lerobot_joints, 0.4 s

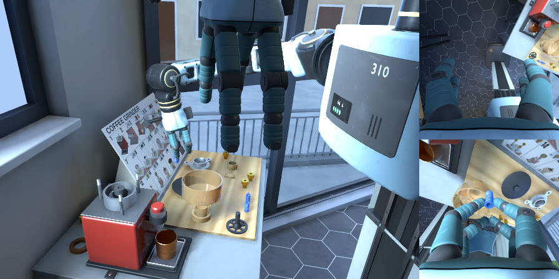R joints 57 71 -65 107 -96 98 -62, 396 -343 213, -21 -3 -98, 12 -99 0, 10, tips 19 -13 131, 19 13 131, -19 7 129, -19 -8 129. L joints 142 43 -109 107 -50 97 -30, 383 151 506, 0 0 -100, 0 -100 0, 112, tips 19 66 131, 19 -66 131, -19 -66 131, -19 66 131. Torso joints 785. Base. Camera 460 435 605, -17 -89 -42, -99 17 3
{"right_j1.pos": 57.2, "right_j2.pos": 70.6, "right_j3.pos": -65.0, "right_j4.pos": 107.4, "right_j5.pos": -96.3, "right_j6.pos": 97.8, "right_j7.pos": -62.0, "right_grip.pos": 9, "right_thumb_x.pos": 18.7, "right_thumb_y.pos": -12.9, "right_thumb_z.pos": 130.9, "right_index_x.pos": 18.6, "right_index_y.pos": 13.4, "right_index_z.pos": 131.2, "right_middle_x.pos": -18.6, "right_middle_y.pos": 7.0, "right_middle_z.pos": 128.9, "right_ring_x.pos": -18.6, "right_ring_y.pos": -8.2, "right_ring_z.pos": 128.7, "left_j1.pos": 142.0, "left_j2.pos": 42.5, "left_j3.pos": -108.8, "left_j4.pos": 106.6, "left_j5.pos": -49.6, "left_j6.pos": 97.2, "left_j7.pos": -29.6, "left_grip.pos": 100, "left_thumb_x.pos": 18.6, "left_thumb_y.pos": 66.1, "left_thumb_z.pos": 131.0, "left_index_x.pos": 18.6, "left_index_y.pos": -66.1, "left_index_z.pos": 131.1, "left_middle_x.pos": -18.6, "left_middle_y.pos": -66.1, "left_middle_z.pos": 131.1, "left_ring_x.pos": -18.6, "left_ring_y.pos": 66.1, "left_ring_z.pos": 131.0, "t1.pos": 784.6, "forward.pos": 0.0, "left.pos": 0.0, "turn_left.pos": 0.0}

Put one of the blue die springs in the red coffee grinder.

{"right_j1.pos": 70.0, "right_j2.pos": 48.4, "right_j3.pos": -68.9, "right_j4.pos": 91.4, "right_j5.pos": -100.2, "right_j6.pos": 107.2, "right_j7.pos": -73.3, "right_grip.pos": 0, "right_thumb_x.pos": 18.7, "right_thumb_y.pos": -9.3, "right_thumb_z.pos": 129.0, "right_index_x.pos": 18.6, "right_index_y.pos": 6.4, "right_index_z.pos": 128.4, "right_middle_x.pos": -18.6, "right_middle_y.pos": 6.3, "right_middle_z.pos": 128.6, "right_ring_x.pos": -18.6, "right_ring_y.pos": -7.6, "right_ring_z.pos": 128.4, "left_j1.pos": 142.0, "left_j2.pos": 42.6, "left_j3.pos": -108.8, "left_j4.pos": 106.7, "left_j5.pos": -49.6, "left_j6.pos": 97.2, "left_j7.pos": -29.6, "left_grip.pos": 100, "left_thumb_x.pos": 18.6, "left_thumb_y.pos": 66.1, "left_thumb_z.pos": 131.0, "left_index_x.pos": 18.6, "left_index_y.pos": -66.1, "left_index_z.pos": 131.1, "left_middle_x.pos": -18.6, "left_middle_y.pos": -66.1, "left_middle_z.pos": 131.1, "left_ring_x.pos": -18.6, "left_ring_y.pos": 66.1, "left_ring_z.pos": 131.0, "t1.pos": 784.7, "forward.pos": -0.1, "left.pos": 0.0, "turn_left.pos": 0.0}
